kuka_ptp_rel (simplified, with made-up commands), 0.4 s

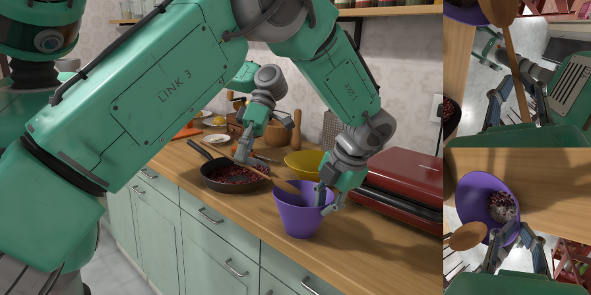R joints 132 -12 13 83 25 -50 -12, 550 -50 95, -8 34 -94, 21 -92 -35, 6. L joints 104 33 77 93 -35 -83 18, 421 106 167, -56 -41 -72, -35 -67 65, 16. Torso joints 292. Base. Camera 140 -589 469, 30 89 -34, 94 -33 -2

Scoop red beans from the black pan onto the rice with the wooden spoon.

R: PTP_REL {A1 0.03, A2 0.03, A3 0.01, A4 0.06, A5 0.00, A6 0.03, A7 -0.03}
R: GRIP(0.0)
L: PTP_REL {A1 -2.32, A2 -0.93, A3 0.18, A4 -4.62, A5 5.92, A6 -3.45, A7 -0.34}
L: GRIP(0.0)
